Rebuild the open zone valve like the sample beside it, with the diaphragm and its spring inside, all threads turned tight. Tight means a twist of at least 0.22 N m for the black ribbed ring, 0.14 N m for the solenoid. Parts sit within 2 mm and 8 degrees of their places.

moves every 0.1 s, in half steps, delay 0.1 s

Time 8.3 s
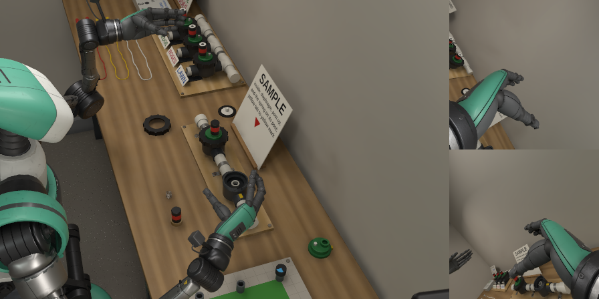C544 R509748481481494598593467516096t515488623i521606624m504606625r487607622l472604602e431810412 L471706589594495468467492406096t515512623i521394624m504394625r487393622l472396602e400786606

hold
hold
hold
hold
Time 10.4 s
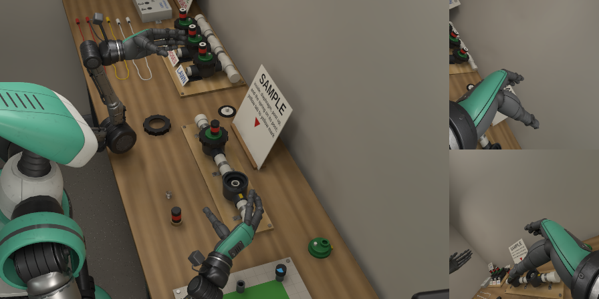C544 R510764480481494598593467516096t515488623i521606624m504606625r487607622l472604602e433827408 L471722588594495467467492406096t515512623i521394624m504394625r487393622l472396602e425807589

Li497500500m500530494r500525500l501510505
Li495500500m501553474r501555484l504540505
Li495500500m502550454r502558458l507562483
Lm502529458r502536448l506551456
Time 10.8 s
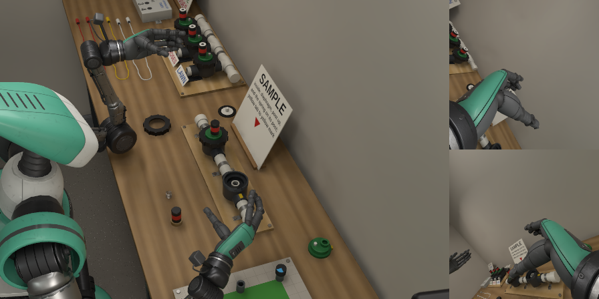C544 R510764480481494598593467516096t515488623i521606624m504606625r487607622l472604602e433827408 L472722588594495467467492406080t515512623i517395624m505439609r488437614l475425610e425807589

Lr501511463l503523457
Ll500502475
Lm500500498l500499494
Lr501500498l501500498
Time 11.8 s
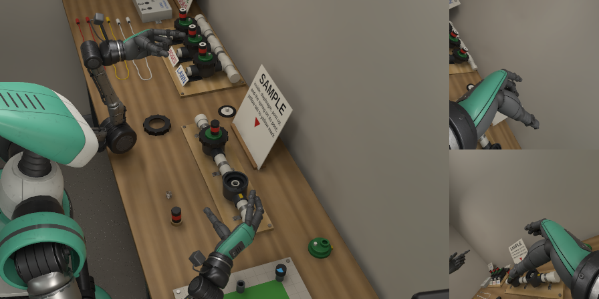C544 R510764480481494598593468516093t515488623i519606624m504586623r488594623l472600604e433827408 L472722588594495467467492406072t515512623i515395624m506456575r491460566l479461560e425808589

Ri497500500m502470456r502458450l507444460
Rr501484459l502472455
Rm500499489l501495470
Rm500499497l500501492
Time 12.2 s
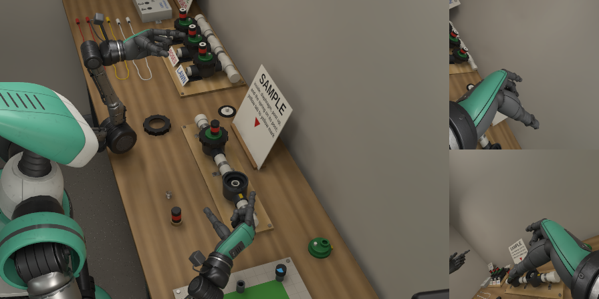C544 R510764480481494598593468516072t515488623i515605624m506544576r490540571l478538566e433827408 L472722588594495467467492406072t515512623i515395624m506456575r491460566l479461559e425808589

Rr501500498l501500498
Rr501500498l501500498
hold
Rr500500499
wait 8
L503500505502500501500t500496501i500510502
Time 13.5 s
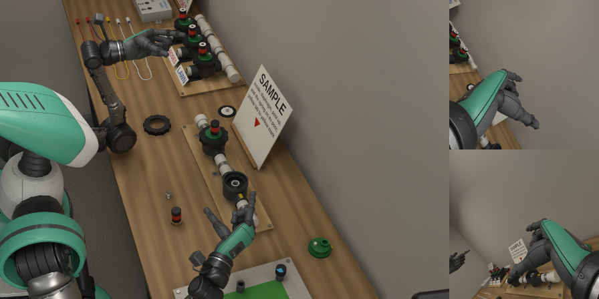C544 R510764480481494598593468516071t515488623i515605624m506543575r490540566l479539560e433827408 L472722588594495467467492406072t515512623i515395624m506456575r491460566l479461559e425808589

L507502513505502505500t500490502i500516502
L514506525509504510500t500489501i500516501
L523510536514506515500t500487500i500511500
L532518548518506522500t500490500i500511500
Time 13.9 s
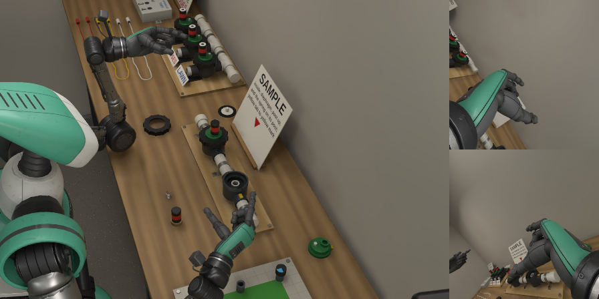C544 R510764480481494598593468516071t515488623i515605624m506543575r490540566l479539560e433827408 L475724593593504465465496406050t515500625i515413626m506456575r491460566l479461559e424807592

L538526555521508526500t500489500i500511500
L541536558523510527500t500488500i500504500
L540542556524510529500t500490500i500504500
L538546555524508529500t500498500i500506499m500500499
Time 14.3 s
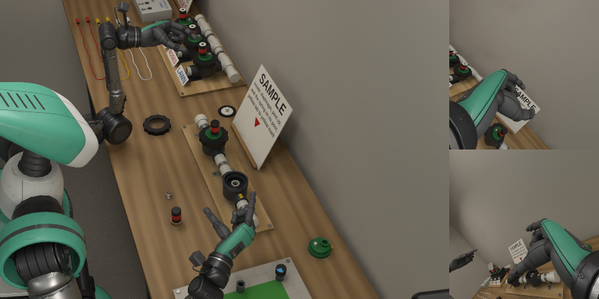C544 R510764480481494598593468516071t515488623i515605624m506543575r490540566l479539560e433827408 L483732605588528461458503409032t515486625i515422626m506456575r491460566l479461559e420804598

L537550551525508529500t501488498i502519496m500500497r500500498l500499498
L536554549525510529500t500498500i500499500m500500499r499500500l500499500
L534556547524510529500i499494501m500500501l500500501
L533558543524508529500
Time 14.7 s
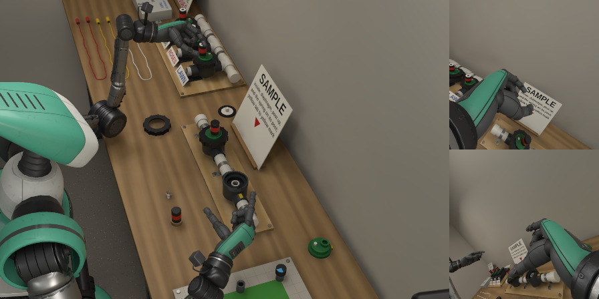C544 R510764480481494598593468516071t515488623i515605624m506543575r490540566l479539560e433827408 L490744615576553462450509414025t515481624i515427625m506457573r490460565l478461559e415802603

L533560542524508529500r500500501
L532562540525510529500i500499500
L530564540525510529500
L530566538524508529500
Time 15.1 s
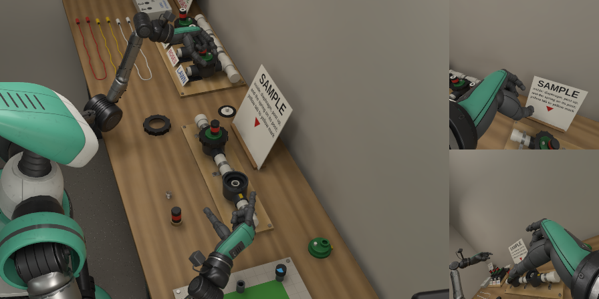C544 R510764480481494598593468516071t515488623i515605624m506543575r490540566l479539560e433827408 L497759624559575469442512420028t515483625i515424625m506457574r490460566l478461560e412800607

L529566534524508529500
L528568532525510529500
L528570530525510529500
L526570531525510529500
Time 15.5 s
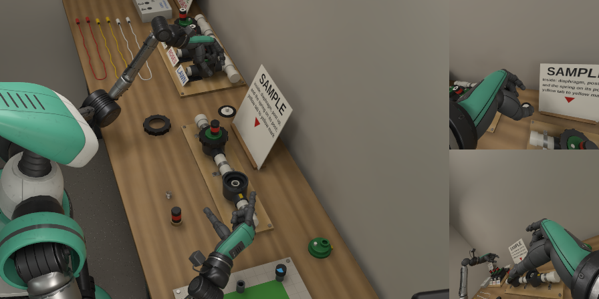C544 R510764480481494598593468516071t515488623i515605624m506543575r490540566l479539560e433827408 L502774632539590480433512427028t515483625i515424625m506456574r490460566l478461560e411797609

L525570529525508529500
L525574527524508529500
L525576525524510529500
L524576523525510529500
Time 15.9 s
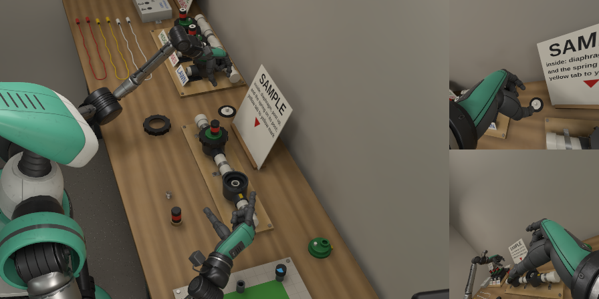C544 R510764480481494598593468516071t515488623i515605624m506543575r490540566l479539560e433827408 L507790638517598495426509434028t515483625i515424625m506456574r490460566l478461560e414795608

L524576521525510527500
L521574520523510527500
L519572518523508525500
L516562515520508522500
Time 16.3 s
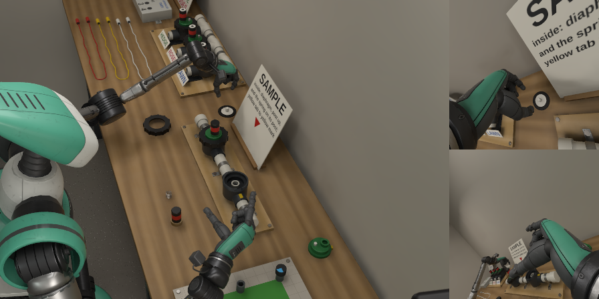C544 R510764480481494598593468516071t515488623i515605624m506543575r490540566l479539560e433827408 L511807643496599511420504440028t515483625i515424625m506456574r490460566l478461560e418794606

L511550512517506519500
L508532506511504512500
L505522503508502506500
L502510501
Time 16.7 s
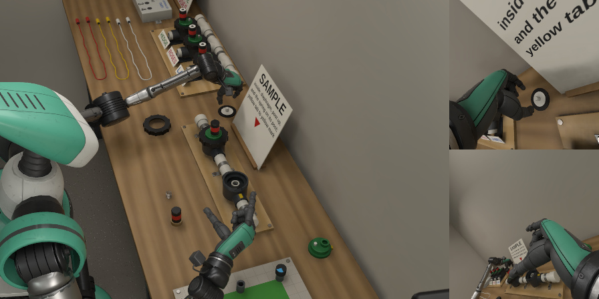C544 R510764480481494598593468516071t515488623i515605624m506543575r490540566l479539560e433827408 L512815646486597521417501444028t515483625i515424625m506456574r490460566l478461560e420794604

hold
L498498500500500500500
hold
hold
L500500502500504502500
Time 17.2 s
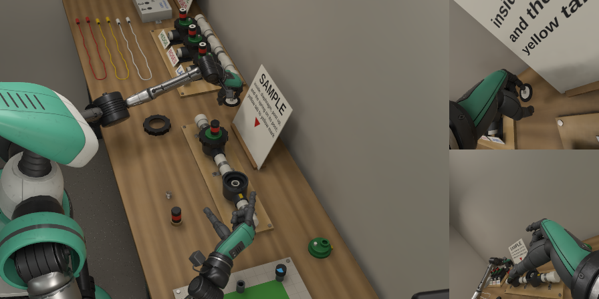C544 R510764480481494598593468516071t515488623i515605624m506543575r490540566l479539560e433827408 L512815646486597521417501444028t515483625i515424625m506456574r490460566l478461560e420794604

L501500504502506501500
L504498507505510503500
L505498513507516504500
L506498517509524504500
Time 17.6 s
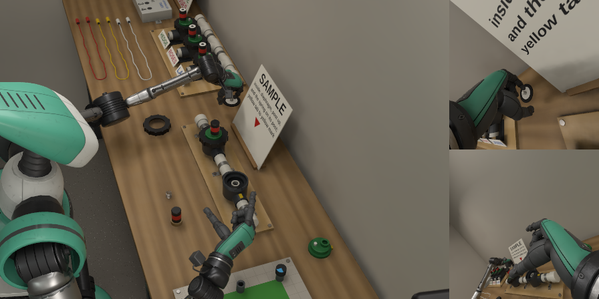C544 R510764480481494598593468516071t515488623i515605624m506543575r490540566l479539560e433827408 L513815647486596524414500449028t515483625i515424625m506456574r490460566l478461560e420793604

L503498522514528505500
L504498526515532505500
L505500530516534506500
L507502527515532505500
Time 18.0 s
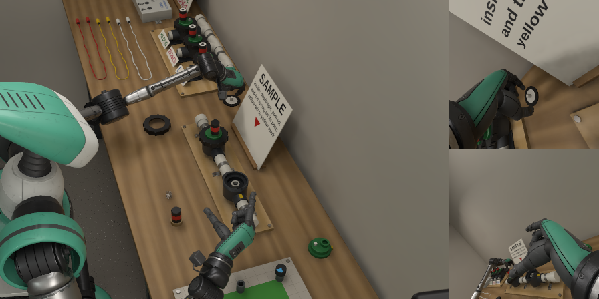C544 R510764480481494598593468516071t515488623i515605624m506543575r490540566l479539560e433827408 L514815652488592536405501468028t515483625i515424625m506456574r490460566l478461560e419792605

L506502523515530503500
L503502520513524503500
L502502516509520502500
L502500510506514501500
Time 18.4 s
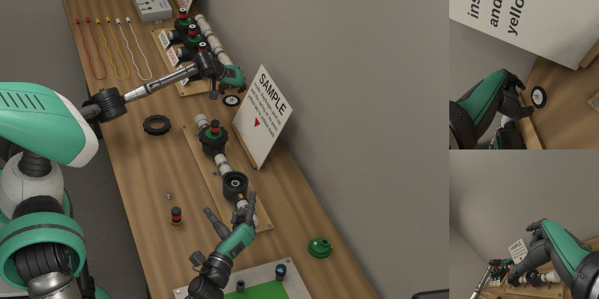C544 R510764480481494598593468516071t515488623i515605624m506543575r490540566l479539560e433827408 L515815658494588547401500488028t515483625i515424625m506456574r490460566l478461560e417792607

L501500506504508499500
L500500502502504500500
hold
hold
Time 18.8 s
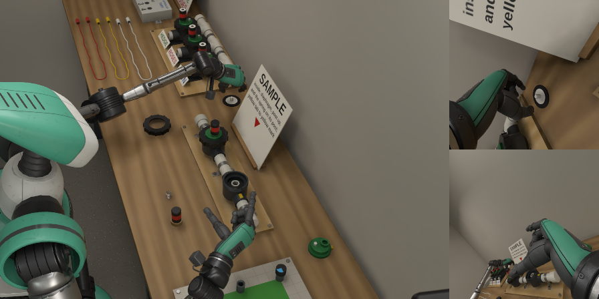C544 R510764480481494598593468516071t515488623i515605624m506543575r490540566l479539560e433827408 L516816659497587550400500494028t515483625i515424625m506456574r490460566l478461560e417792607

L498502500t500496500i500503500
L498508500t500494500i500505500
L500514500i500505500
L500520500t500495500i500505500
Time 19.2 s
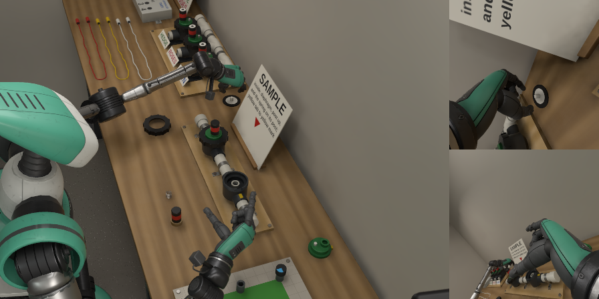C544 R510764480481494598593468516071t515488623i515605624m506543575r490540566l479539560e433827408 L516817659497587550400500494022t515479625i515427625m506457574r490460566l478461560e417793607

L500524500t500495500i500505500
L500526500t500495500i500505500
L500522500t500495500i500505500
L498520500t500495500i500505500
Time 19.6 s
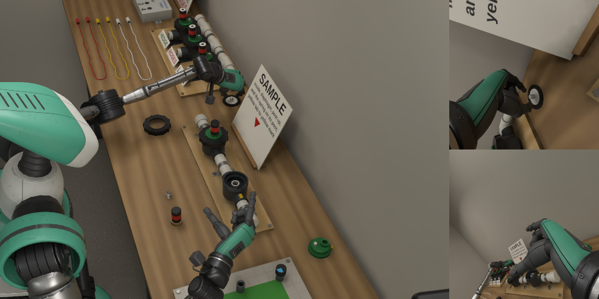C544 R510764480481494598593468516071t515488623i515605624m506543575r490540566l479539560e433827408 L516822659497587550400500494014t515473625i515433625m506457574r490460566l478461560e416795606

L500512500t499495500i500505500
L500506500t499495500i500505500
Lt500495500i501505500
Lt501494500i501505500
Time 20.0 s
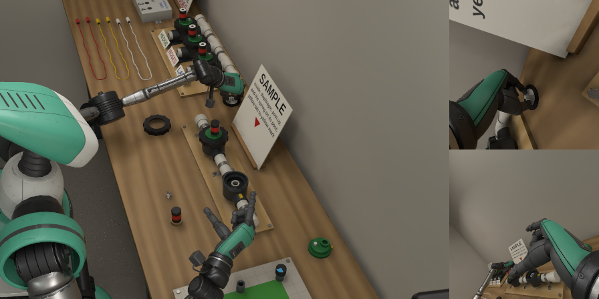C544 R510764480481494598593468516071t515488623i515605624m506543575r490540566l479539560e433827408 L516824659497587550400500494005t514467625i515438626m506457574r490460566l478461560e416796606

Lt501494500i501506500
Lt500499500i501507500
Lt500495498i500505498
L498496500t501489496i501510496m500500498r500500498l501500498
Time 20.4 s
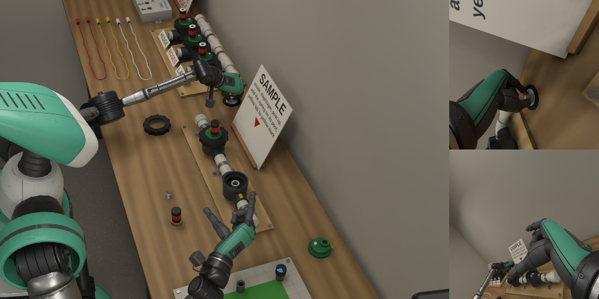C544 R510764480481494598593468516071t515488623i515605624m506543575r490540566l479539560e433827408 L516824659497587550400500494001t515465625i516441627m506457574r490460566l478461560e416796606

L496486499t502483494i503514494m500500497r500500497
L491472496500502500500t501488496i502511496m500500497r500500497l501500497
L483454490500506500500t501493498i501507498m500500497r500500497
L475442481500508500500m500500497r500500497l501500497e473490523
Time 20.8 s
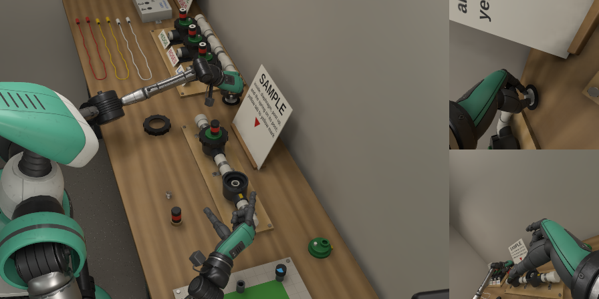C544 R510764480481494598593468516071t515488623i515605624m506543575r490540566l479539560e433827408 L515820658497587550400500495000t515463624i516442626m506456571r490460563l479461557e414795608

L468430471500510500500t501492497i501508497m500500497r500500497
L463422459500514500500t501490497i502510496m500500497r500500497l500500498
L462420445498516500500t501489497i502511496m500500497r500499497l500500498
L464422435498518500500t501487496i502512496m500500497l500499498
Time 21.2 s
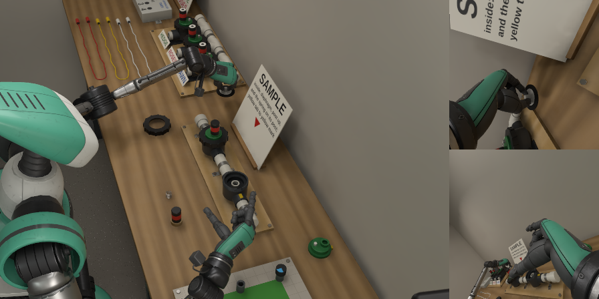C544 R510764480481494598593468516071t515488623i515605624m506543575r490540566l479539560e433827408 L508805651502586550400501504000t515464624i516442625m506456567r490460560l479461554e407793613

L469426423500518502500t501486495i501514495m500500497r500499498
L474432416500518502500t502485495i502515495m500500497r500499498l500499499
L482440408498516500500m500499498l500499499
L487446402498516500500r500499499l500499499
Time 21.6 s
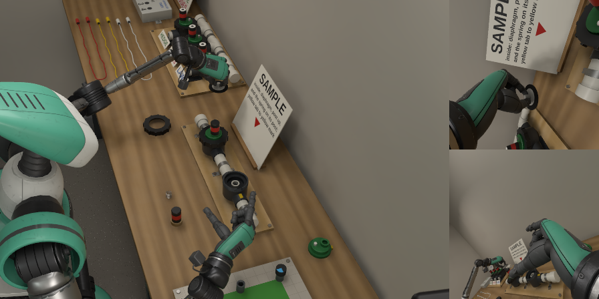C544 R510764480481494598593468516071t515488623i515605624m506543575r490540566l479539560e433827408 L502790635509586550401500517000t515463624i516441626m507456564r490459557l479460552e404792615

L492454397498518500500m500499499l500499499
L497464394499518502500
L505472392500518502500i502515494r499499499
L509478391500518500500t501487496i502513495
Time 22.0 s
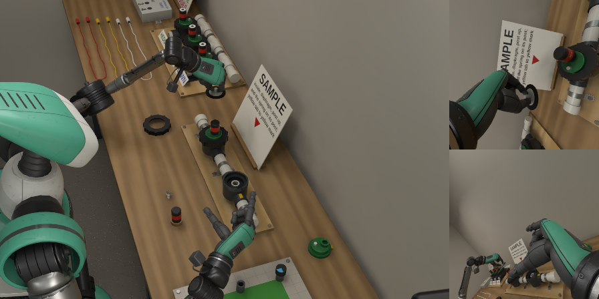C544 R510764480481494598593468516071t515488623i515605624m506543575r490540566l479539560e433827408 L501781613514586548404500529000t515463624i516442626m507455563r490458556l478459551e410791612

L511486390498518500500t501492497i501509497
L513494390498518500500t501493498i501507498m500500501
L515500390500518500500m500501502r500500501l501500501
L517508391500518500500
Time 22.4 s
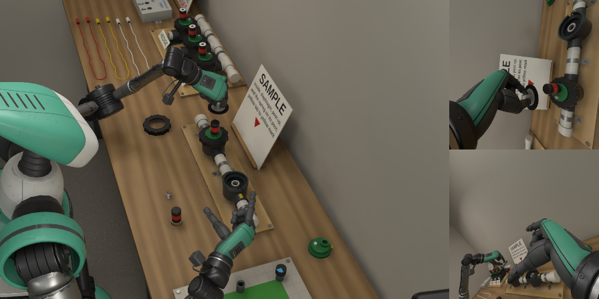C544 R510764480481494598593468516071t515488623i515605624m506543575r490540566l479539560e433827408 L504779590521586546409500541001t515464625i516441626m507455563r490457556l478459551e418791606

L519516392498516500500r500500501
L522524396498516500500
L523534400500518500500e529512466
L525544406500518498500e523516468
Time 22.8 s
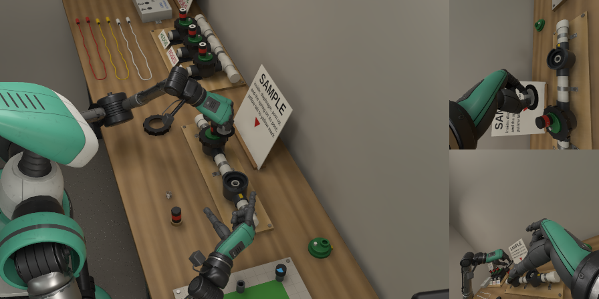C544 R510764480481494598593468516071t515488623i515605624m506543575r490540566l479539560e433827408 L509783567526587543415500552000t515464625i516441626m507456564r490457557l479459552e426793598

L523552416500518498500t501492497i502508497r500500501
L521556425498516500500t500492498i501508498
L518552440498514500500
L516544455500510498500
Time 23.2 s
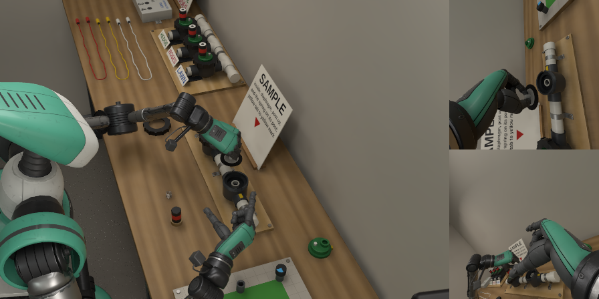C544 R510764480481494598593468516071t515488623i515605624m506543575r490540566l479539560e433827408 L514795549531587539422500562000t515464625i516441626m507456565r490458558l479459552e429798592

L510532473500506498500t501492498i501509497
L505520485500506500500t501493498i501508497
L502508493
hold
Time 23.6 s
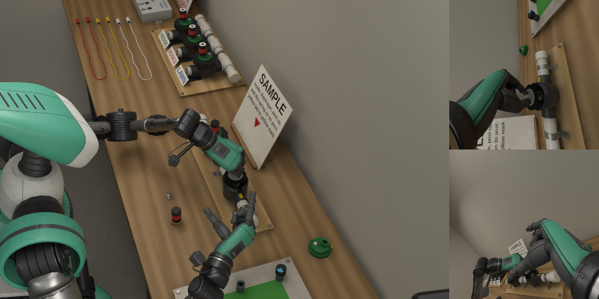C544 R510764480481494598593468516071t515488623i515605624m506543575r490540566l479539560e433827408 L516801544533586538425500566000t515464625i516441626m507456565r490457558l479459552e429800590

hold
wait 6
L499500502
L499504502
L500508500
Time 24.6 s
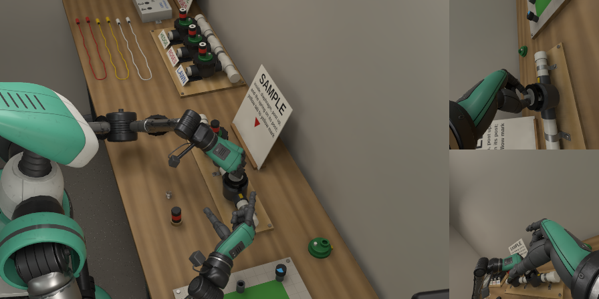C544 R510764480481494598593468516071t515488623i515605624m506543575r490540566l479539560e433827408 L516801544533587538425500566000t515464625i516442626m507456565r490457558l479459552e429801590

L500510500
L500512500
L498514500
L498514500
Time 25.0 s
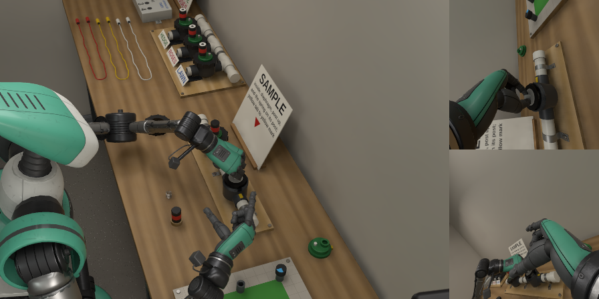C544 R510764480481494598593468516071t515488623i515605624m506543575r490540566l479539560e433827408 L516803544533587538425500566000t515464625i516441626m507456565r490457558l479459552e428802591

L500514500
L500512500
L500510500
L500506500
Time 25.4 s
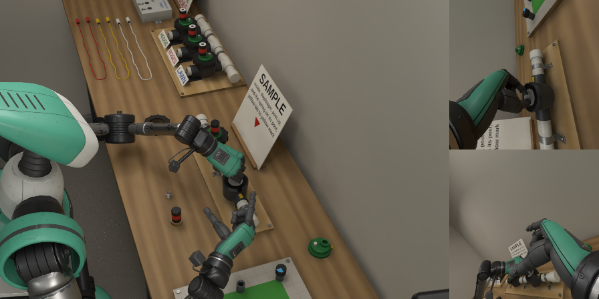C544 R510764480481494598593468516071t515488623i515605624m506543575r490540566l479539560e433827408 L516806544533586538425500566000t515464625i516442626m507456565r490457558l479459552e427803591

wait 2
Lt501494498i501505498
Lt500498500i500502500
Lt500501500i500499500
Lt500502500i500499500
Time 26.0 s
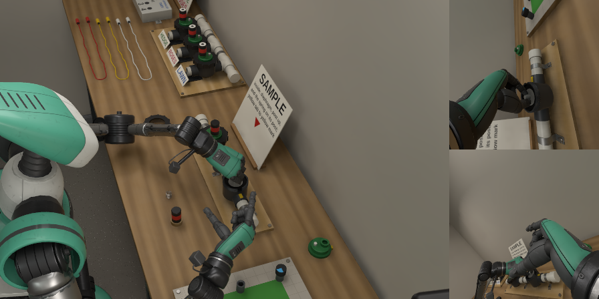C544 R510764480481494598593468516071t515488623i515605624m506543575r490540566l479539560e433827408 L516807544533586538425500566002t515465625i516441626m507456565r490457558l479459552e427803591

L500496498t500502500i500498500
L498490499t500502500i499497500
L492482500500504500500t500506500i499495500m500500501r500501501l500501501
L482476502498508500500t500510500i499490500m500499503r500500503l500500503
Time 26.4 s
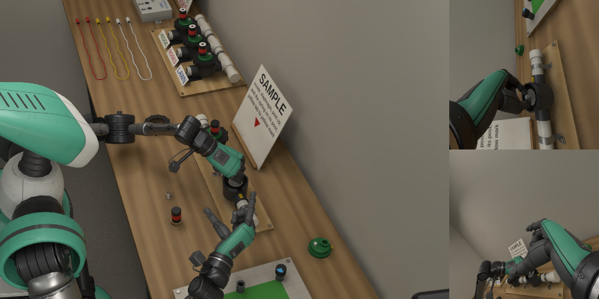C544 R510764480481494598593468516071t515488623i515605624m506543575r490540566l479539560e433827408 L515805544534586537426500567007t515468625i515437626m507456565r490458558l479459552e427803591

L468472504498514500500t501514500i500486500m500500504r500499504l500500503
L451474503498520500500t500514499i500486499m500500504r500499504l500501503
L435480503499528502500i500492499r500500502l500501502
L420490503499532504500i500497500m500501505r500500502l500500502
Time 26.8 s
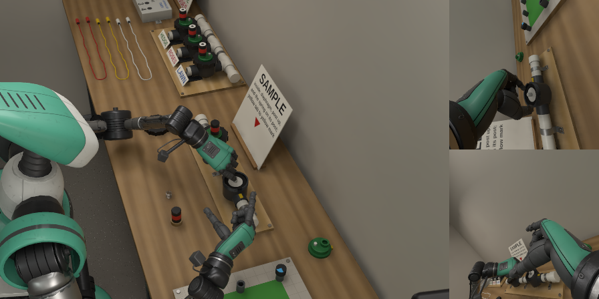C544 R510764480481494598593468516071t515488623i515605624m506543575r490540566l479539560e433827408 L504800544539587530439500579031t515484624i515422625m507456570r490457563l478460557e423803596

L411504505499536504500r500501501l500500502
L404516504497540505500r500501501
L404528504497540505500r500501501
L408536504499540504500
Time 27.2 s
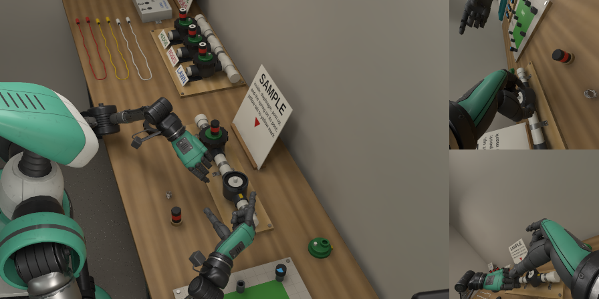C544 R510764480481494598593468516071t515488623i515605624m506543575r490540566l479539560e433827408 L487803545543588519460500591031t515485624i515421626m507457574r490458564l478460558e409806605

L417542504499538504500r500501501l501501501
L425544504499534504500
L439542502499530504500r500501501
L453536503499524504500
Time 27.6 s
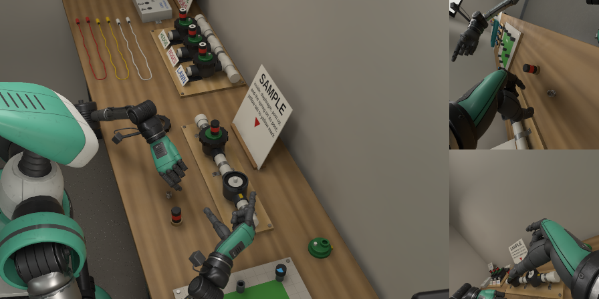C544 R510764480481494598593468516071t515488623i515605624m506543575r490540566l479539560e433827408 L471812545545589507484500599031t515485624i515422626m507457574r490459565l479461559e393808611

L471528501499516502500
L484518500499510502500m500500501
L492510502
hold
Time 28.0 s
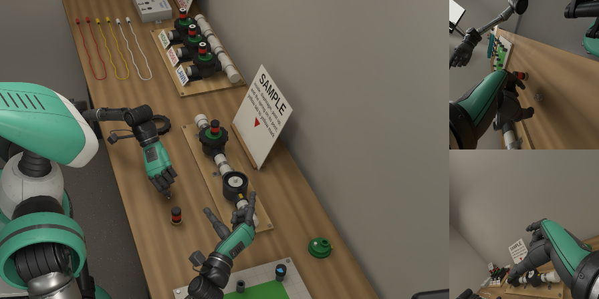C544 R510764480481494598593468516071t515488623i515605624m506543575r490540566l479539560e433827408 L467816545544590503492500600031t515485624i515422626m507457574r490460566l479461559e387809612

L500500500
hold
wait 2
L500504500t500495500i500505500
L500508502
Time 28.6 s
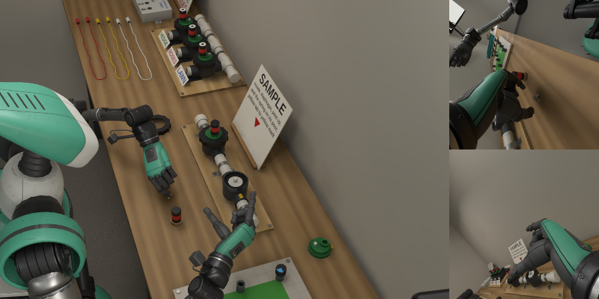C544 R510764480481494598593468516071t515488623i515605624m506543575r490540566l479539560e433827408 L467817545544590503492500600030t515485624i515423626m507457574r490460566l479461559e387809612

L500516502500502500500t500495500i500505500
L502524501t500496500i500506500
L502528500t500497500i500506500
L500528500t500497500i500506500
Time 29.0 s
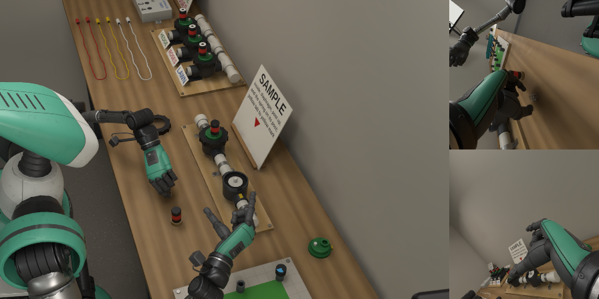C544 R510764480481494598593468516071t515488623i515605624m506543575r490540566l479539560e433827408 L467821545544590503493500600021t515479624i515430626m507457574r490460566l479461559e385810612

L500522500502500500500t500497500i500506500
L500514500t500496500i500506500
L500506500t500496500i500506500
Lt500496500i500506500
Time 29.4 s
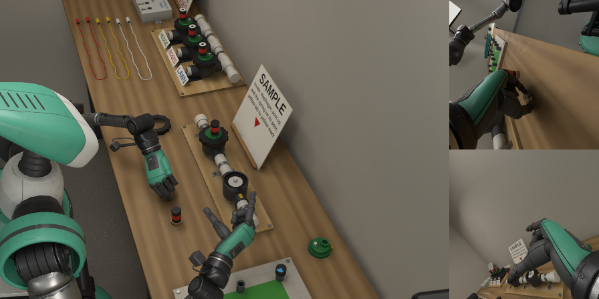C544 R510764480481494598593468516071t515488623i515605624m506543575r490540566l479539560e433827408 L467825545544590503493500600013t515475624i515437626m507457574r490460566l479461559e384810612

Lt500496500i501506500
Lt500496500i501507500
Lt500498500i500504500
Lt501496499i501505498m500500499
